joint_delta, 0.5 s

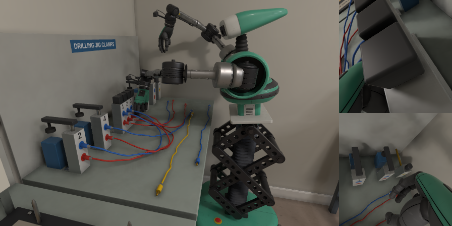R joints 144 34 -102 86 -75 106 -87, 482 -144 1246, -15 24 -96, 69 -67 -27, 25, tips 15 27 124, 24 67 125, 6 67 125, -10 40 66, -21 39 59. L joints 101 16 -103 71 -100 100 -28, 575 93 912, 12 -18 -98, 8 -98 19, 26, tips 16 -26 124, 24 -68 126, 7 -67 125, -10 -40 64, -22 -39 59. Torso joints 245. Base. Camera 146 1087 1310, 23 -91 -35, -97 -24 0

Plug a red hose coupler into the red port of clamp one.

R500500500501500500500499t500500500i500500500m500500500r500500500l501500499 L523525512556515527523498t500499500i500501500m500501500r500500502l500500500 B500500500
